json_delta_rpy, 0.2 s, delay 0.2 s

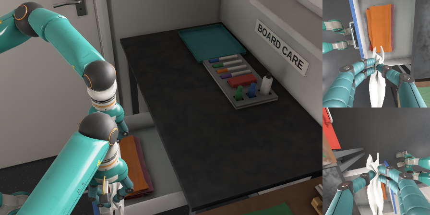R 468 -310 952, 0 0 -100, -99 17 0, 3, tips 0 -10 144, 12 10 145, -12 10 145. L 498 -128 945, -1 0 -100, 99 -17 -1, 1, tips 0 8 143, 12 -10 145, -12 -9 145. Base. Camera 464 -734 1622, 21 70 -68, 95 -30 -1

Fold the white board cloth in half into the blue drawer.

{"right": {"position": {"x": 1.8, "y": 17.2, "z": -0.8}, "rotation": {"roll": 0.3, "pitch": 1.0, "yaw": 1.1}, "grip": 0.00}, "left": {"position": {"x": -1.8, "y": 18.4, "z": -1.0}, "rotation": {"roll": 0.3, "pitch": 1.0, "yaw": 1.0}, "grip": 0.00}}
